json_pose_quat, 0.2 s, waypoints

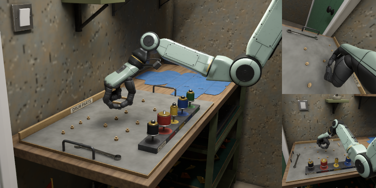R 600 256 73, 2 0 -100, 55 84 1, 0, tips 22 41 129, 25 68 131, 8 53 78, -14 50 70. Base. Camera -164 1154 514, 57 -76 -31, -80 -60 1
{"arm": {"position": [0.600, 0.256, 0.073], "rotation": [0.008, 0.287, 0.958, 0.003], "gripper": 0.000, "thumb": [0.022, 0.041, 0.129], "index": [0.025, 0.068, 0.131], "middle": [0.008, 0.053, 0.078], "ring": [-0.014, 0.050, 0.070]}, "base": [0.000, 0.000, 0.000]}

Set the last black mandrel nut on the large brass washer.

{"arm": {"position": [0.548, 0.252, 0.086], "rotation": [0.000, 0.219, 0.976, 0.001], "thumb": [0.022, 0.045, 0.127], "index": [0.025, 0.064, 0.129]}}
